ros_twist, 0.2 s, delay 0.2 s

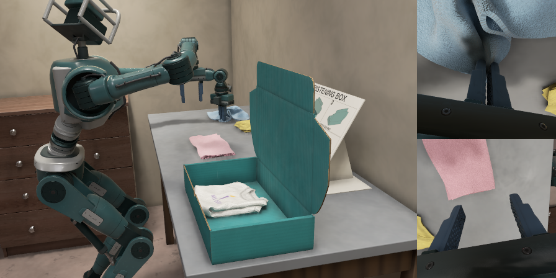R 425 -39 181, 0 0 -100, -100 0 0, 60. L 620 239 16, 1 0 -100, 59 -81 1, 4. Base. Camera 152 -1611 497, 20 94 -29, 97 -22 -4

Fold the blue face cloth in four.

right_twist: {linear: {x: 0.000, y: 0.000, z: 0.000}, angular: {x: 0.00, y: 0.00, z: 0.00}}
right_gripper: {position: 0.060}
left_twist: {linear: {x: -0.063, y: 0.017, z: 0.016}, angular: {x: -0.02, y: -0.02, z: -0.42}}
left_gripper: {position: 0.000}
cmd_vel: {linear: {x: 0.000, y: 0.000}, angular: {z: 0.00}}
